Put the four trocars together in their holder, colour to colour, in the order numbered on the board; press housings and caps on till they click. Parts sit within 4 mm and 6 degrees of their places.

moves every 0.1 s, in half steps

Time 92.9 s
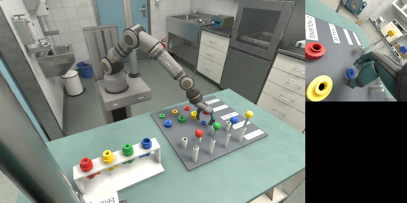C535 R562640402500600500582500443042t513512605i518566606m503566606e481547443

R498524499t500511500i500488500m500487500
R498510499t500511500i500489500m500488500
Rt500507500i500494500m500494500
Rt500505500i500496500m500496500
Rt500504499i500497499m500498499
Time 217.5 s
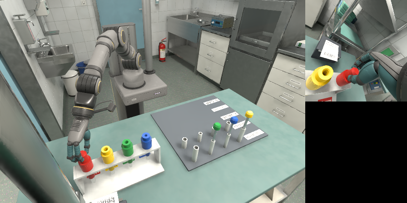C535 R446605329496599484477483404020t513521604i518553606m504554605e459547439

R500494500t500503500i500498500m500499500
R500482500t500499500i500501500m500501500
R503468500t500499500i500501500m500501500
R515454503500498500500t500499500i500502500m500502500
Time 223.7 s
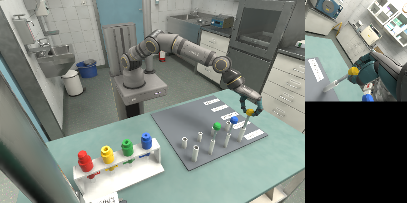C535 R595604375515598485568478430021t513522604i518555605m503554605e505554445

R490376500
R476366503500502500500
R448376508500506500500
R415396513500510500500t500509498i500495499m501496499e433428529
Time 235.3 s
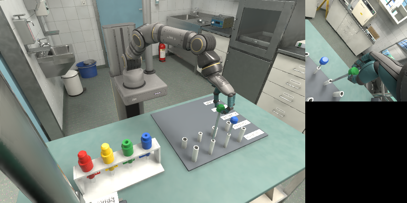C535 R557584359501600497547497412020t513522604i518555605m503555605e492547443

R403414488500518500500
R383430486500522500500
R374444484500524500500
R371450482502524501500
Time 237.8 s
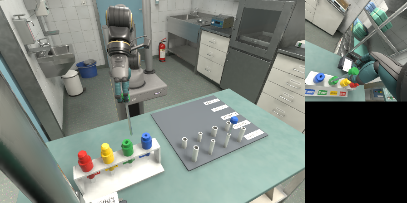C535 R481566349500600497495497400020t513523604i518555605m503555605e469534453

R487500484e489512480
R476500468
R472502463
R479506471
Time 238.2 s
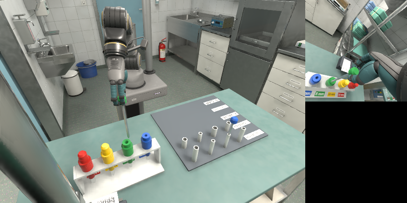C535 R478566345500600497495497400020t513523604i518555605m503555605e468537449

R489510485
R495516494
R498522499
R500530500
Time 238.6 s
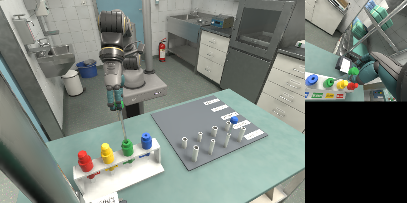C535 R477568343500600497495497400020t513523604i518555605m503555605e467538447

R503546500500502503500
R506566499501500506500
R506592499
R504612501500500503500
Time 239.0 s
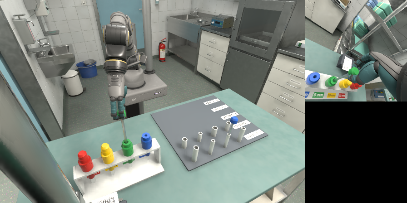C535 R477578343498600498495497400020t513523604i518555605m503555605e468538448

R500626500
R500626500
R500610500
R500586500
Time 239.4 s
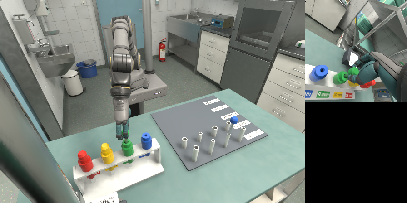C535 R477599343498600498495497400020t513523604i518555605m503555605e468538447

R502550501
R500524500
hold
hold
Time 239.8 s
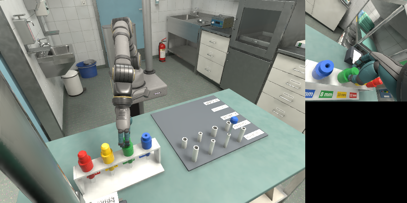C535 R478605343498600497495497400020t513523604i518555605m503555605e468539446

hold
R500498500t500505499i499496499m500498499
R500494500t500501500i500499500m500499500
R500484500t500499500i500501500m500501500
R500470500t500499500i500502500m500502500
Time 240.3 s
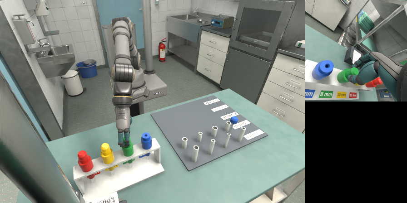C535 R478605343498600497495497400022t512521605i518555605m503555606e468539446

R504446501500498500500t500498500i500502500m500503500
R517428504500496500500t500498500i500503500m500503500
R549424510498490499500t500492500i500508500m500509500
R584432520496482499500t500488500i500513500m500513500
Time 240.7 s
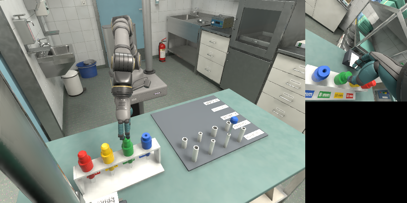C535 R480595344498600497497497400030t512518605i518560605m503560606e468537448

R612452525496476499500
R624464529496474499500i499506500
R630478531497472498500
R632484532497472498500
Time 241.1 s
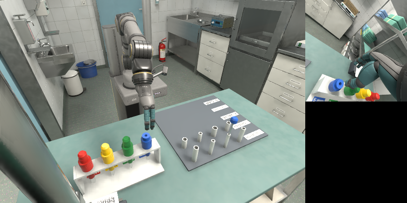C535 R500588348499600494511494401050t512508605i518570605m503571606e473535452

R632492532497470498500
R632498532497472498500
R632504532497472498500
R632508532497472498500
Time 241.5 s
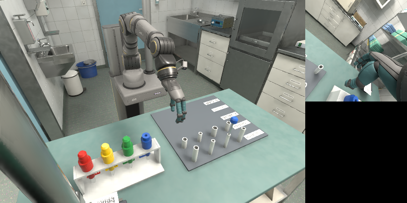C535 R522587354501600492527492404050t512508605i517570605m503571606e477536452

R632510532497472498500
R630512531497474498500e532520479
R630512531498474499500
R629514532500474497500
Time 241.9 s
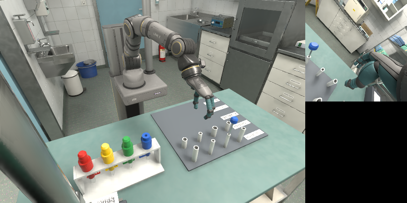C535 R544589359503600491541491409050t512508605i517570605m503571606e483539449

R629518532500474497500
R629524532498476496500
R621532529497478498500
R608542527497480498500
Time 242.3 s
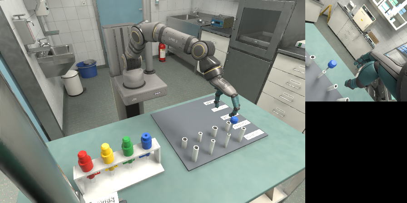C535 R566592364506599491554490416050t512508605i517570605m503571606e492545445

R581548520498486499500
R552548512500490497500
R525534506
hold
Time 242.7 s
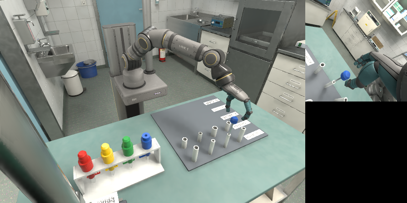C535 R577600367507599491559489420050t512508605i517570605m503571606e498551443

hold
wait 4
R497498500
hold
hold
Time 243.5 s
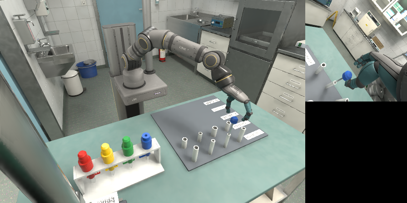C535 R577601367507599491559488420050t512508605i517570605m503571606e498551443

hold
R497522500t500503500i500498500m500497500
R497542500t500509500i500492500m500491500
R497546500t500513500i500488500m500488500
